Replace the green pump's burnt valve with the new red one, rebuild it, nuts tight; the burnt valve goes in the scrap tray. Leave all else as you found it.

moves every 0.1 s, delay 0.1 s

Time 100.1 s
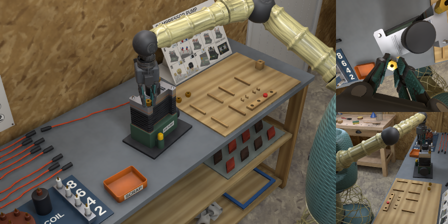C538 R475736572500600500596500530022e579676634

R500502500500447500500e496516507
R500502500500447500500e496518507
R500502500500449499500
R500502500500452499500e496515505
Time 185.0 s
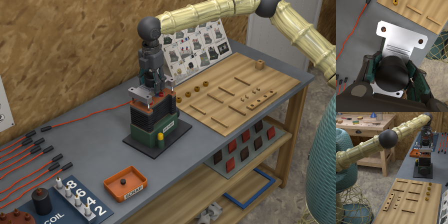C538 R478733592500600500578500438059e588675643

R501505499e498505501
R500504499e498505501
R500502500
hold
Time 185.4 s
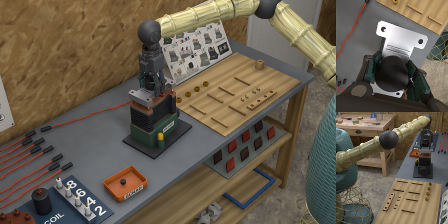C538 R479736592500600501578500438059e587676644

hold
R500505500
R500511500
R500512500
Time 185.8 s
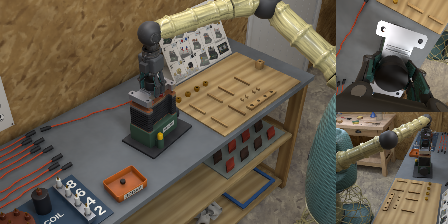C538 R479738592500600501578500438059e587677644

R500508499
R501506499500500500500
R501505500
R500502500
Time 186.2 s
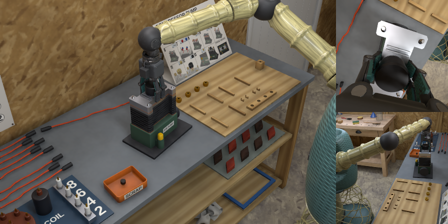C538 R479743592500600500578500438059e587678644

hold
R500501499
hold
R500503499500500500525
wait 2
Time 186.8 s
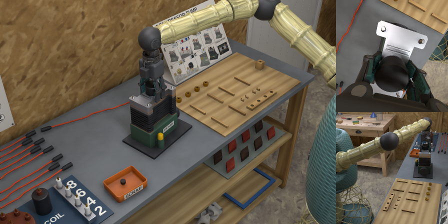C538 R479743592500600500578500438064e587678644

R500500500
R501497500
R500487500e501498500
R500476500e501493497
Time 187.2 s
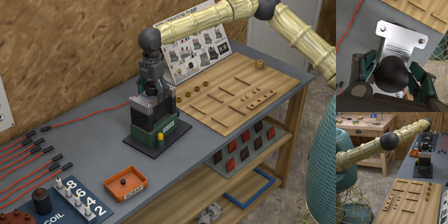C538 R479743592500600500578500438084e587678644

R500467499e503488494
R500463500e504486493
R502465503e505487496
R504469508500501500460e508489500
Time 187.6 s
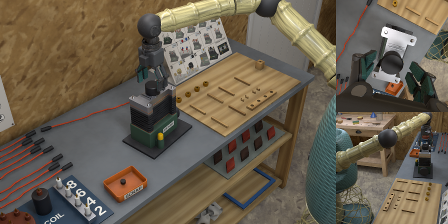C538 R479728592500600500578500438084e588674643

R508479517500503500460e512493507
R513492526500504500460e517497514
R518505537500506500465e523502523
R521513545500507500500e528506529
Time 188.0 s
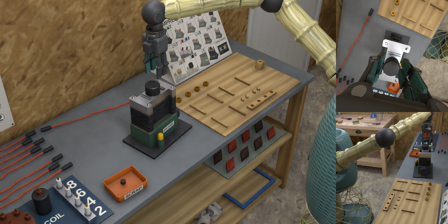C538 R483722601500600500575500434037e593671646

R522519545500507500500e527509529
R520525541500507500500e525512527
R517535536500508499500e521515524
R516543534500508499500e518519523
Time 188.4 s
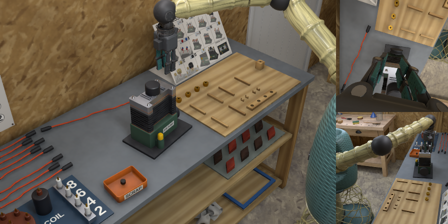C538 R492731620499600500567500426034e605675658

R514549530500508500500e516520521
R514551527500509500500e514520519
R513552524500509500500e512521517
R512553524500508500500e511522516
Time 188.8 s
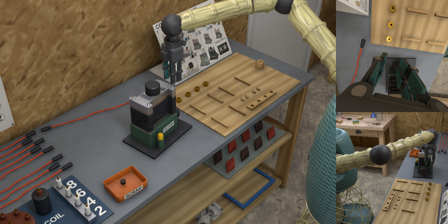C538 R498753634500600500557500418034e613683668

R512552524500508500500e510523515
R511549523500507500500e509521513
R509540518501506500500e506516509
R506528512501504500500e504512506
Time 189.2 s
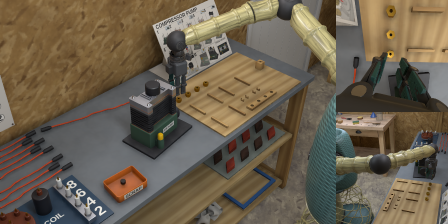C538 R503776644500600500547499412034e617693674

R504514506500502500500
hold
hold
R499499499
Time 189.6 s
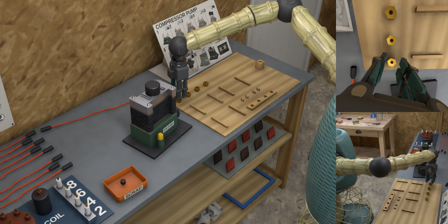C538 R505781647500600500545500410034e618696676

hold
hold
hold
R499499499
hold
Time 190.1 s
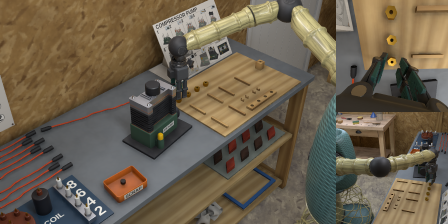C538 R504781647500600500545500411034e618696676

hold
hold
R500506500500499500500
R500513500
R500515500500499500500
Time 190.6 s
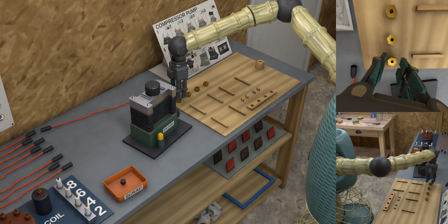C538 R504782646500600500545500411034e618697676

R501512499
R501507499
R500503499501500500466
hold
